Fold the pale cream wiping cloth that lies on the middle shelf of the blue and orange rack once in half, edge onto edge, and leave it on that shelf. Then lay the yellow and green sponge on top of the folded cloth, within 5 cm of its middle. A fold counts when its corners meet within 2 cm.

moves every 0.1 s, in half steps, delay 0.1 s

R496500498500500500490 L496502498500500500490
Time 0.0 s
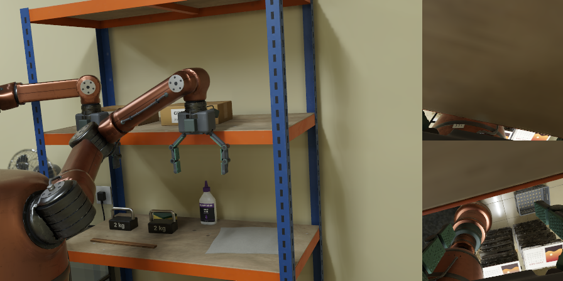C509 R487576596500600500592500461138e402550609 L401576642500600500592500461138e308519640

R508486494504498500500e548466492 L494498498502502500500
R525466485510494498480e551424477 L492494496504504498480
R545444472520488497500e560372455 L488488495508508498500
R558428461528482495481e569332429 L486482493514512495483
R562428457534478494500e573318406 L486482493520518493500
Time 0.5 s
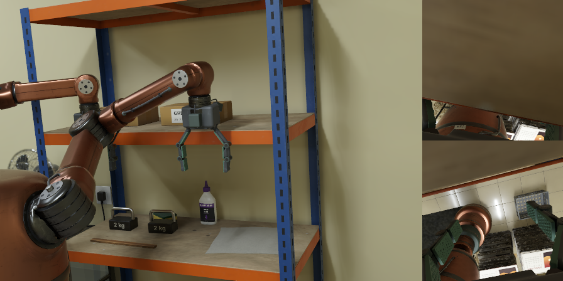C509 R492571593500600506594502465116e403542606 L400574642501600503591500459116e306518640

R560438457538476494484e575326392 L490486495526524491483
R548458462538476492500e577358396 L498492496530528491500
R538476468540476492483e580394410 L504498498530528491485
R529494473540476492500e584424424 L512500495532528490500
R523506475540476492483e589442432 L518506493532530490483
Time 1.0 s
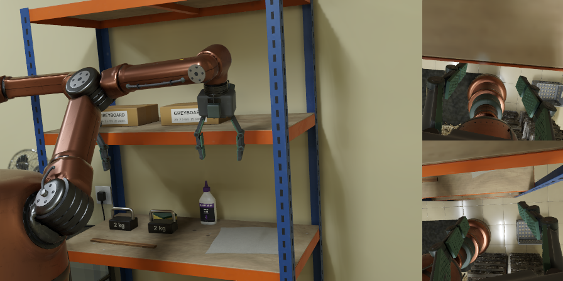C509 R503560585500595532598506482089e409511589 L400572641509597521583504445090e301513637

R517516475538478492500e591452435 L524506491532530490500
R511524477538478494483 L525506489532530490483
R507528480538476494500 L527504487530530491500
R503530482538476494485 L527504485530530491484
R505528482540476492500 L529504485531530488500
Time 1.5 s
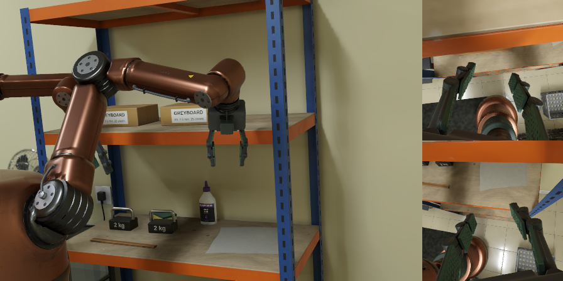C509 R507564580496583556600505500065e418501578 L405573639520590539571514431065e300510634

R505526482538476494500 L529504485531530488500
R507518484536478494500 L529502485531530488500
R507510486530480495500 L527500485532530490500
R505504490522486495500 L521500487530528491500
L516500491526524491500
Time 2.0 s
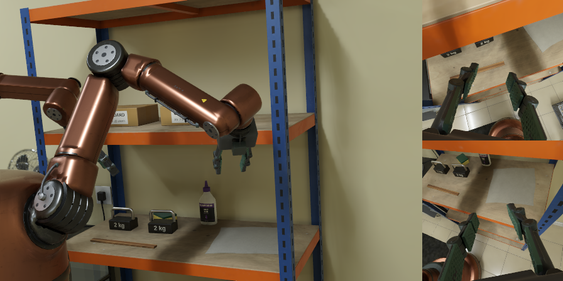C509 R509568577488566574599499516056e430495566 L412573635536578552556526422056e300508632

L510500494518518493500e547482478
R496498502502500500500 L502500498
hold
L498500502502502500500
hold
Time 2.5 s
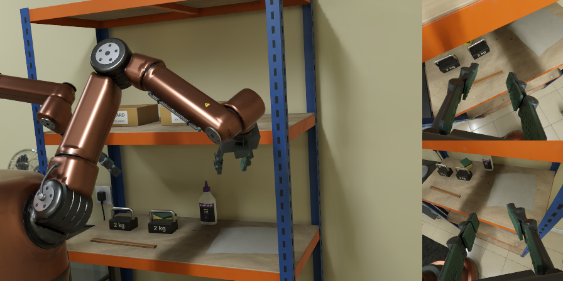C509 R509568576488563576598497518056e434494562 L414573634543571555550532419056e300506630

hold
R494500502
hold
R492500502 L494502502
R490500502 L492502502
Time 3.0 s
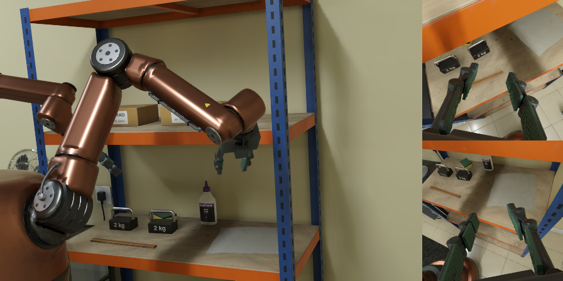C509 R509568576488563576598497518056e434494562 L414573634543571555549533419056e300506630

hold
L492502502
hold
hold
hold
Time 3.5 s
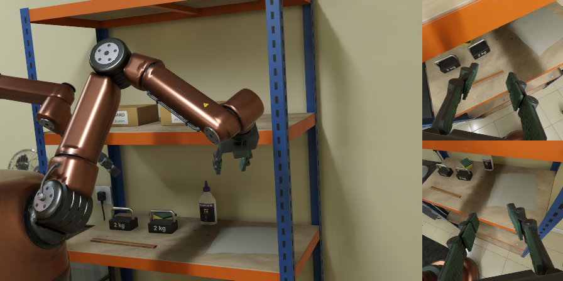C509 R508568576488563576598497518056e433494563 L413573634543571555549533419056e299506630

L498502502
R496506502 L496506502e554504495
R496514504e556530495 L496514502e556520505
R496526504e560548505 L496526502e557540515
R496538504e561564513 L498540504e559554519
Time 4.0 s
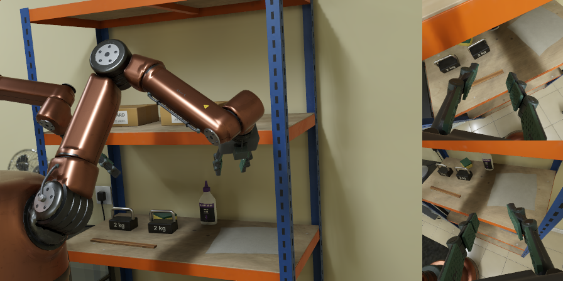C509 R509569576487563576598498518056e433495563 L413574634543571555549533419056e299507631

R498550504e563576515 L498552504e561566521
R498560504e565582515 L498562504e563572521
R498568502e567586515 L496570502e565576521
R496568502e567586513 L496568504e563574519
R496564502498498500500e565582511 L498564502e563570515
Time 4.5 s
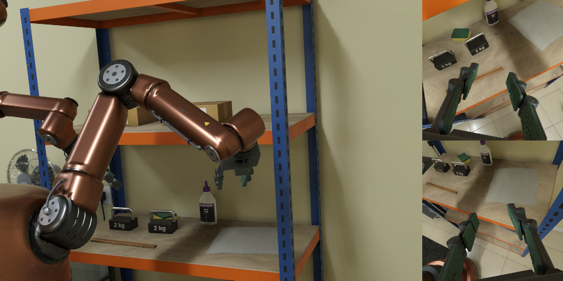C509 R509580577488564576598497518056e435507570 L413586635543571555549533419056e301522637

R496558504e562580507 L498560502e561564513
R496558502e560578507 L498558502e561562511
R496558502e562578505 L496560502e561564513
R496560502e562578507 L496560502e561564513
R498558502e562576505 L498558502498500500500e561562511
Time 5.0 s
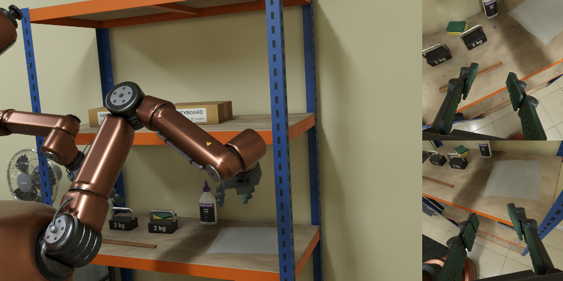C509 R509593577487564576598498519056e438522575 L413598635543571555549533419056e304537642

R498558502e562576505 L498560502e561560511
R496556502e560574505 L498556500e561560511
R496558502e562576505 L496558500e563560511
R496558502e562576505 L496558502e563560513
R496556502e562574505 L496556502e563558511
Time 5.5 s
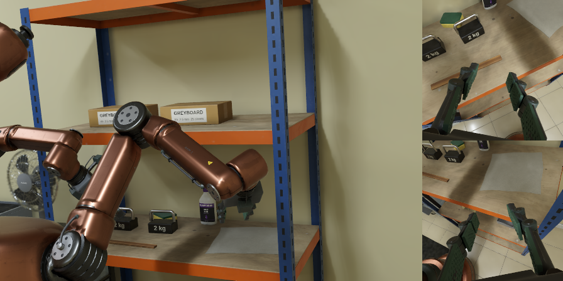C509 R509604577487564576598498519056e441535580 L414609635543572555549532419056e306550647

R498552500e560572503 L498554502e563556511
R496554500e562574503 L498556500e565558511
R496556500e562576505 L496558500e565560513
R496556500e562572503 L496558500e565560513
R496554500e560566497 L496554500e565558513
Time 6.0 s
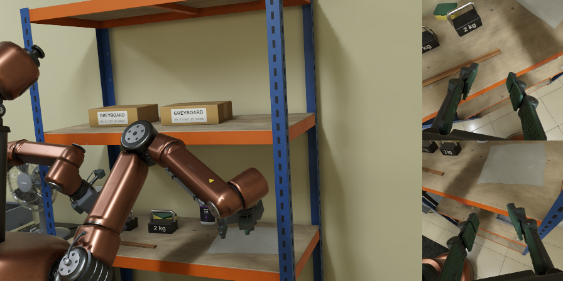C509 R509615577487564576598498519056e444549585 L414621635543572555549532419056e309564652

R496552498e556560493 L496552500e565556511
R496554498e556558489 L496554500e567558513
R496552500e553554487 L496552500e567558513
R496546500e551552487 L496546500502500500500e567556511
R496534498e547546486 L496534498e564548507
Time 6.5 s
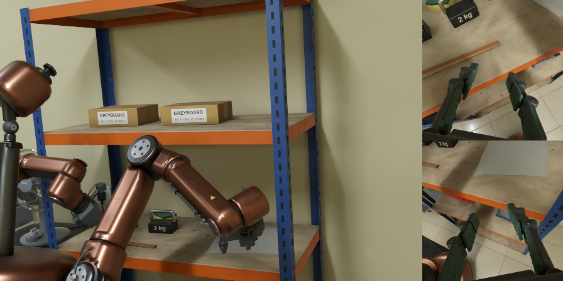C509 R509626577487564576598498519056e447560588 L413631635543572555549532419056e313577657

R496520496500500500500 L496520496e560534503
R496508496
hold
hold
R496502500500500500500
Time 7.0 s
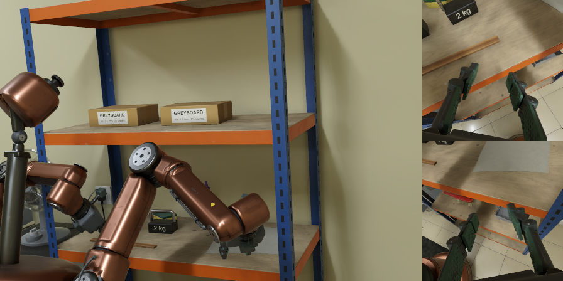C509 R509629577487564576598498519056e448565588 L413634635543571556549533420056e316584660

R496504502
hold
R496502500500500500496 L498502500500500500497
R498504504504500500500e541500472 L510496503504494504500
R501508512508500500494e540492460 L526490507508486510493
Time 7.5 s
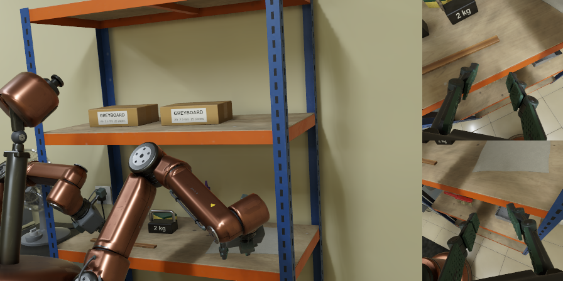C509 R508629577487564576598498519053e448565588 L413634635543571556549533420054e316585660

R505514524516500501500e541482444 L549486514515478515500
R510520538524502503497e547476430 L567484519519472519496e648456415
R515526557532502504500e559486431 L582486532521470519500e653460404
R518530575538506504496e571502442 L592488543521470515497e647458391
R523530593542510504500 L597492557517474511500e633478401
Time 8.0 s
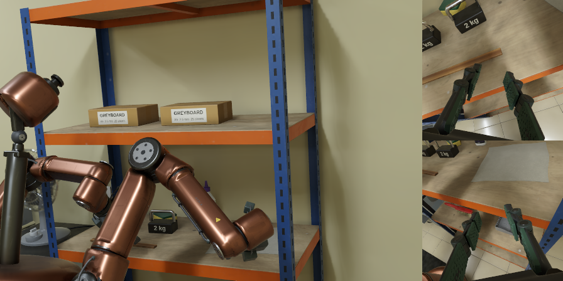C509 R511633583486552585598497518045e449560581 L425631638525569568557547432044e333578651

R529528607542514504496 L601496567510480505496e618500420
R534522618538520504500 L600502575502488498500
R538514626530526503496 L598506579498494492496
R542506628520532503500 L596512583491502486500
R545500630512536501497 L592514586487506483497
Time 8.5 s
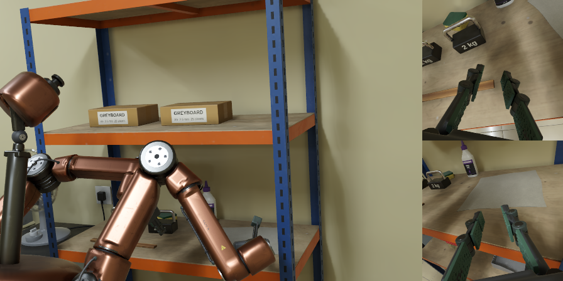C509 R517637606495528596600497506035e454562579 L446631652514567573563551442035e351578640

R548496628502540502500 L592518588483510479500
R552492628494542500496e448540587 L591520590481512477496
R554490625486544501500e428572622 L591524590481514475500
R556492625480542501496e424582622 L591524590481516473496
R558496627476540503500e433580601 L592526588480514469500
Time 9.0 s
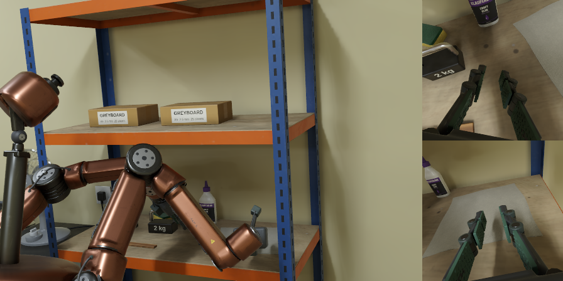C509 R528636631521529593598497479027e440566594 L465634669527572564565535433028e356588645

R560498625474538505497e446588591 L594526585482512467496
R562500623472534507500e472584574 L596526581486510465500
R562506623471530511500 L596526577488508465500
R562512623471524513500 L598528573494504460500
R564516621469520518500 L595528563498502458500
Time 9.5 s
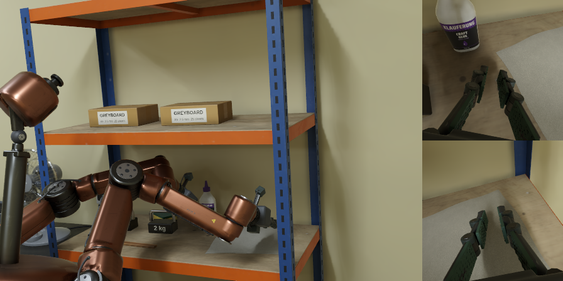C509 R540637656538548579591497458022e424581611 L485639686546571553566513426021e362601649

R564520619469514520500 L578524546502500462500
R564522615469510522500 L558516529505500470500
R555522601471504519500 L531508514505500480500
R544520580477502515500
R528514549484502509500
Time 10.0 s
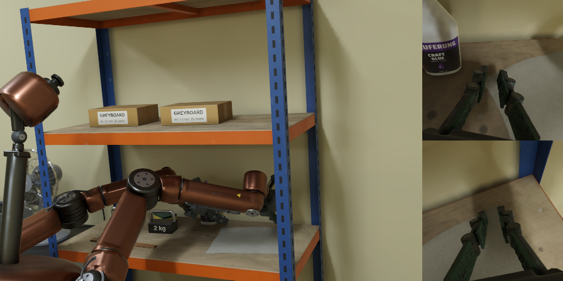C509 R553641679535569564588500452022e436589614 L499643694559560554567500426021e369611647

hold
R502502508496500502500
hold
hold
hold
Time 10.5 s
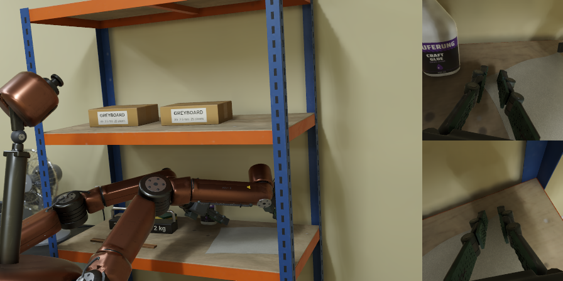C509 R555642684533573560588500452022e444593614 L499643695560559554567500426021e368611647

hold
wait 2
R498500498 L496498496
hold
L496498494
hold
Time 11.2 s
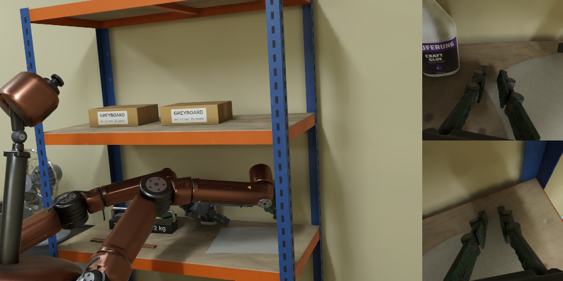C509 R556642683532573560588500452022e445594614 L499643695560559554567500426021e369612647

R496502498
hold
hold
R494510500492498502500 L494512498502494498500
R494520498486498507500 L494522498504490498500
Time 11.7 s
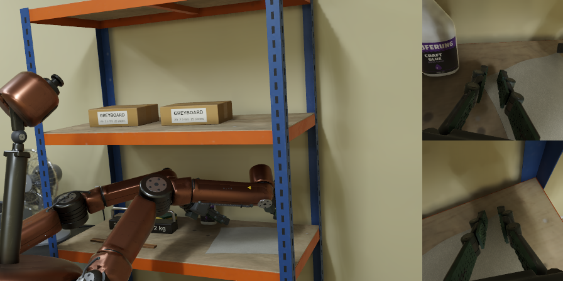C509 R556643683532573560588500452022e445594614 L499643694560559554567500426021e369611647

R494526498486498507500 L494528496504490498500
R496526498490498504500 L494526498
R494522498 L494520498
R494514500 L492516498
R494510500
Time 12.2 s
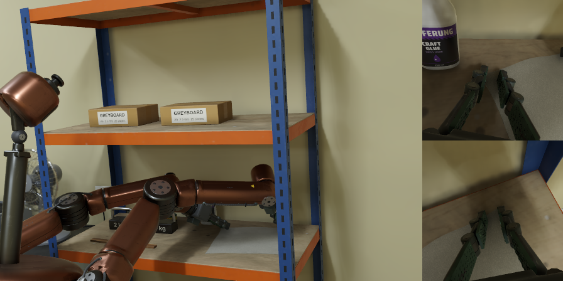C509 R556647683529578555588499453022e448596614 L499647694558557558571500429021e370612646

hold
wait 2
R496512500
R496514500
L496510496
R494512502498500502492 L498510496498500500493
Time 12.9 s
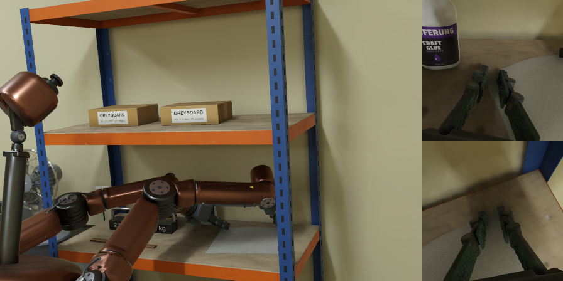C509 R555647683530578555588499453022e448596614 L499647694558556558571500429021e369612646

R492512502 L498510494
R490512504498500502490 L500510492498500500490
R490510504 L500508492
R490510504498500500494 L502508492498500502495
R488510505 L502508492
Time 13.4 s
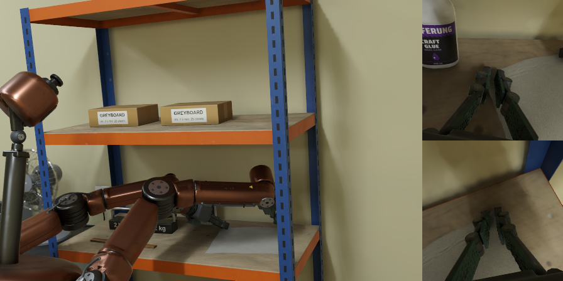C509 R554647683530578555588500453011e447596615 L500647694558556559571500429010e370612646

R488510505 L502508492
R492508504500500502495
R494508502 L498508494500500500495
R496510502
L496510496
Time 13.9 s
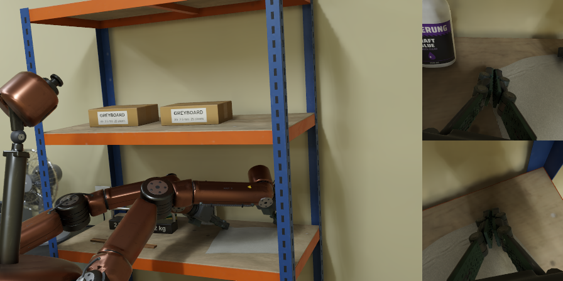C509 R553648684530578555588500453002e446596615 L501648693558557558571500429002e371613645

R496512500498500500500
hold
hold
hold
hold
R496496496504502502500 L494494494500502496500
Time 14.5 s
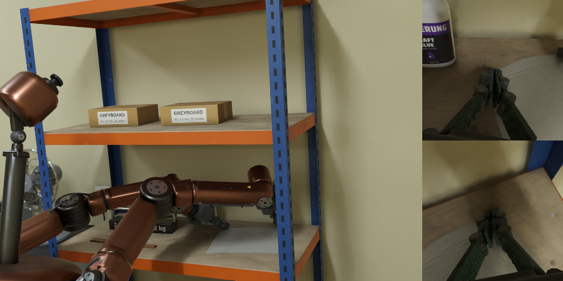C509 R553648684530578555588499453002e445596615 L501648693558556559571500430002e371613645

R493480488510504500500 L491478488502504492500
R491456476516506499500 L489454477505508484500
R486434465522506497500 L484432463507510480500
R482424451522508495500 L478422451509510478500
R481428443522508495500 L479426441507510480500
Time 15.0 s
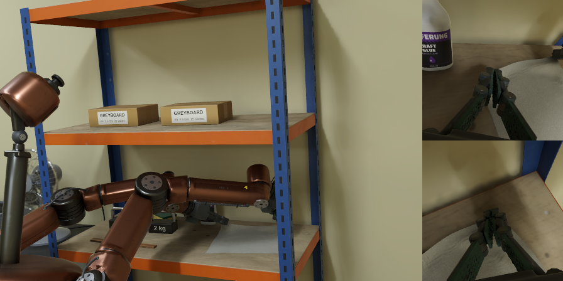C509 R552641680532573561587503451002e441592614 L500641689565550558568496427001e366608648

R483436437520508497500 L479436437507508482500
R481440433520508497500 L479442433505508484500
R478446427518508497500 L476446429505506484500
R476452421518506497500 L474452423505506486500
R476468417518506497500e504460468 L474470417505506486500
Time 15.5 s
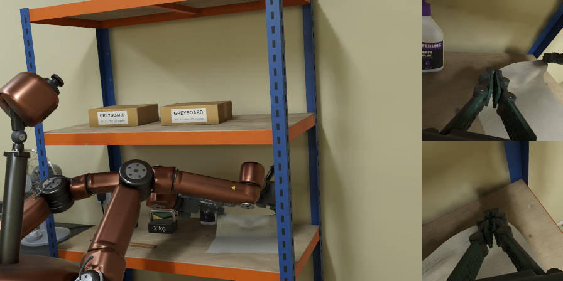C509 R549628667537562569584508447002e431581610 L496627676573538556563492423001e357598651

R476486415518506497500e508464470 L476490415505506488500
R478508415516506497500 L476514415503504490500
R476528419514506499500e522502497 L476530419504504492500
R478544423512504499500e531526514 L478546423502504492500e539522486
R480554429510504500500e539532518 L480556429502502494500e546544492
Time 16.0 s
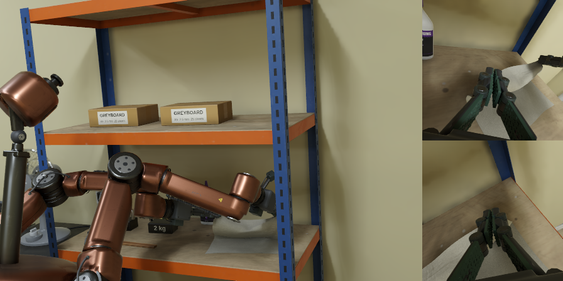C509 R545627650541553574582514445002e425574606 L492627659578530555560490420001e353592650

R481560433508504498500 L481562433502502494500e550550492
R481564435508502498500 L481564435e553532477
R481566435506502500500 L481566433e558518465
R483564437504502500500 L483566437e560516461
R485556447 L485556447
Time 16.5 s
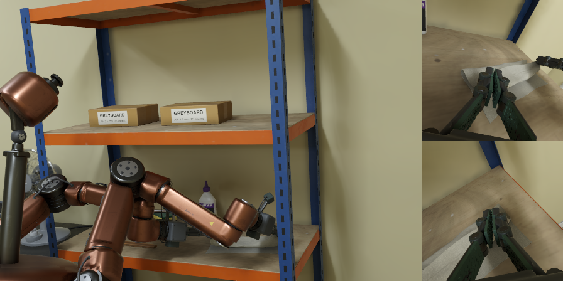C509 R542639636543548576581516444002e425578610 L489640645580527554558489420001e356597651

R486540463 L488542461500500500500
R489524479
L493512488
hold
hold
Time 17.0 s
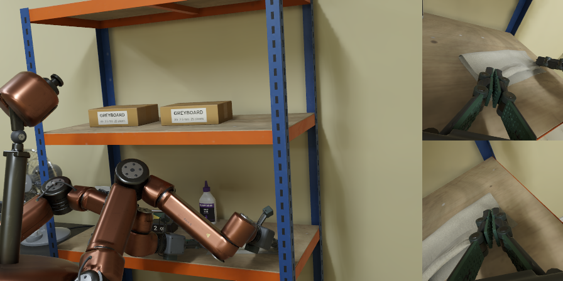C509 R541645630543548576581516444002e428580610 L488646639580527554558489420001e360599649

hold
L496500500
hold
hold
R498500502
hold
R498502502
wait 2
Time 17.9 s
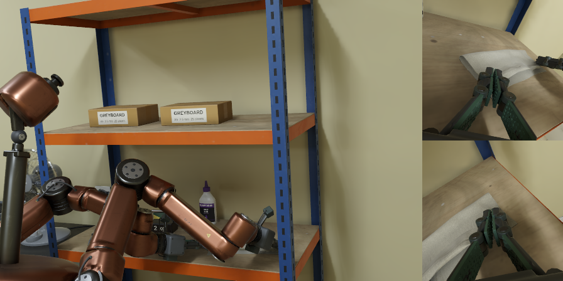C509 R541646630543548576581516444002e429580610 L488646639580527554558489420001e360599649

hold
R498496504506500500500
R498494506510500498500
hold
R498496504506500498522 L496500500500500500522
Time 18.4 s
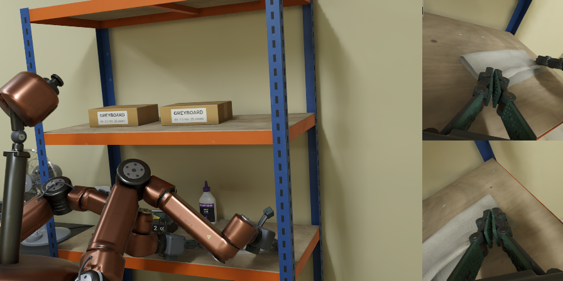C509 R541645630544545578581518444002e429580610 L488646639580527554558489420001e360599649

R496498504 L496498500
R496496502 L496496500
R496488500 L494490498
R494480498 L492482496502500498500
R492468494 L482472493502502498500
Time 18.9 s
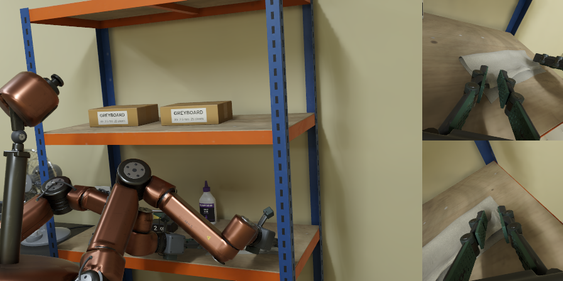C509 R541644630544544578581518444024e430580610 L488645639580527554558489420024e360599649

R487458489 L473466489504502498500
R487454485 L461464490506504498500
R485456485 L455468490506504498500
R487466487 L458476494506504498500
R490476491 L468484498504504498500
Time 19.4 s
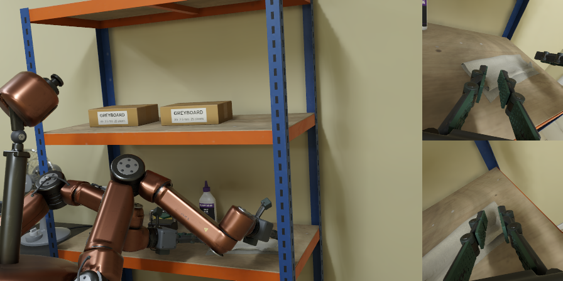C509 R540636628544544578581518444024e426576608 L482639637581525553556490418024e356594650

L480492499
R496494498
hold
hold
hold
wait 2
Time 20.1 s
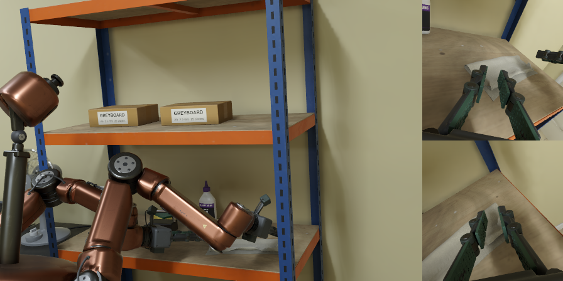C509 R539634627544544578581518444024e425574606 L479637637582523552555491417024e352593651

R496498502
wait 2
R496500502500510508500 L472504501512494499500
R496502504501520516500 L446508505524488499500
R496504506501528522500 L422508510532484498500
R498506508501532522508 L411504516534482498500
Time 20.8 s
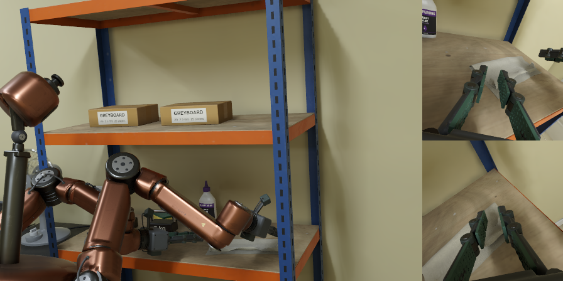C509 R539634627546546576577522440024e423574606 L475638637580519556558497419024e352591650

R501508512499534520500 L403498529534482498500
R503510516499534516500e495528522 L400492537534484498500
R503510518497534512500e494546534 L396486549530486501500
R503510520493536510500e492550536 L397480557524488501500
R503512522490536508500 L399478563518490501500
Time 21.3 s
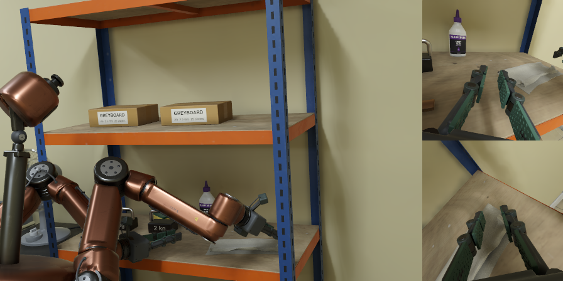C509 R540636630556553563558530424032e414578610 L456637643574505567566515426024e349586649

R503512522488536507500 L403478567512494503500
R503516520488536505500 L405480569504500504500
R503518518486538501500 L407482573498504506500
R503520518482538499500 L408486575492508506500
R503522516480538497500 L407490573486510507500
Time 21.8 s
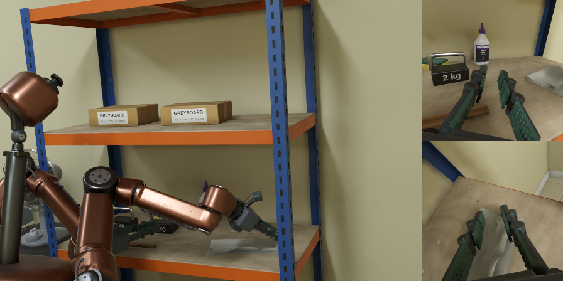C509 R541639634568560542535525410032e404586614 L437633656573503568566521428024e329580654

R503522512478538495500 L411498568478514509500
R500522510478538493500 L415506562472518509500
R498516508480530493500 L420514552470520509500
R498510506486522493500e528508509 L430518540470520509500
R498506504492514494500 L451516524478516507500
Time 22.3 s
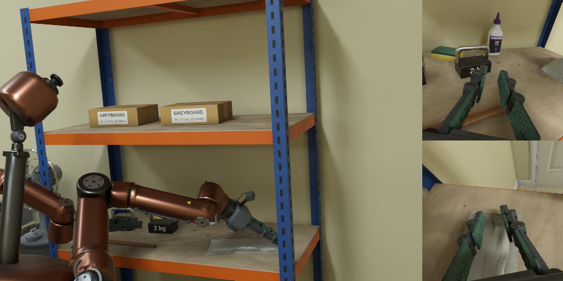C509 R542643636577562515512509401032e398591616 L420633669579518558557512419024e292582658

hold
hold
hold
L496502500498500500500
hold
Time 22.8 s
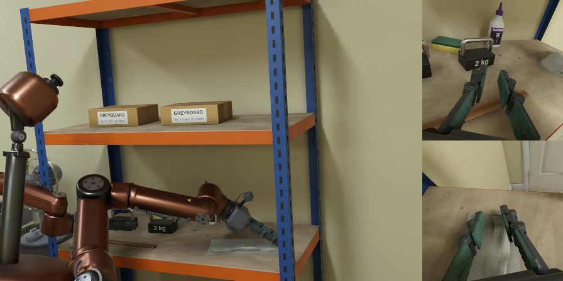C509 R543644636579561510507507401032e397592617 L416634671582524552552507415024e279584656

R496498502
hold
hold
R500500492
R501502484
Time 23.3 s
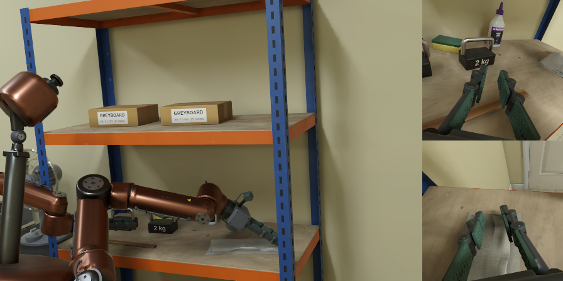C509 R543644636579561510508507401032e397592617 L416635671582524552552507415024e279584656

R505506478
R507506478
R505500478
R501494480
R497486480
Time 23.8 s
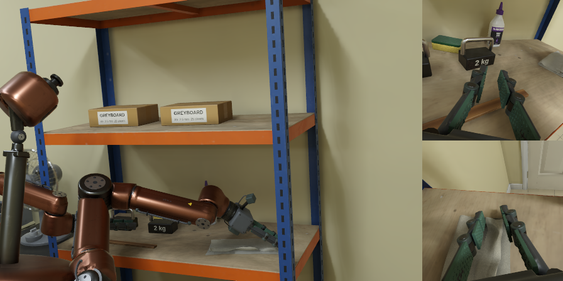C509 R544645631579561510508507401032e399591617 L416635671582524552552507415024e279584656

R497484482
R497488486
hold
hold
hold
